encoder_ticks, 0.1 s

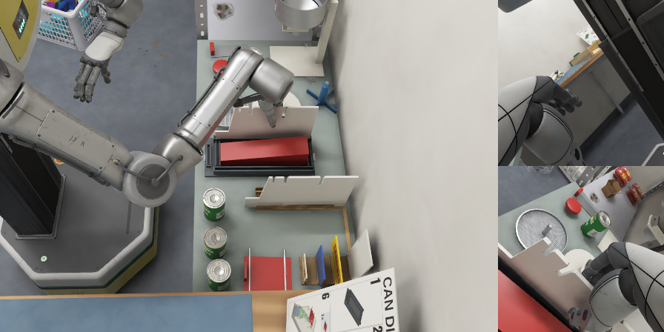R joints 43 20 -46 87 53 -76 -45, 645 -31 117, 21 -21 -96, -7 97 -22, 20, tips 16 32 134, 25 69 135, 6 69 135, -11 44 71. L joints -12 44 -40 135 83 -68 -72, 173 89 89, -19 -41 -89, 36 82 -45, 104, tips 9 10 133, 25 -112 135, 7 -113 135, -11 -113 131. Torso joints 819. Base. Camera 508 -772 1188, 6 49 -87, 100 -3 5
2532,2272,1528,3035,2651,1189,1536,20,16,32,134,25,69,135,6,69,135,-11,44,71,1915,2546,1595,3590,2987,1275,1232,104,9,10,133,25,-112,135,7,-113,135,-11,-113,131,819,0,0,2048

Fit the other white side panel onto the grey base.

2535,2274,1529,3042,2653,1183,1540,20,16,32,134,25,69,135,6,69,135,-11,44,71,1915,2546,1595,3590,2987,1275,1232,104,9,10,133,25,-112,135,6,-113,135,-11,-113,131,819,0,0,2048
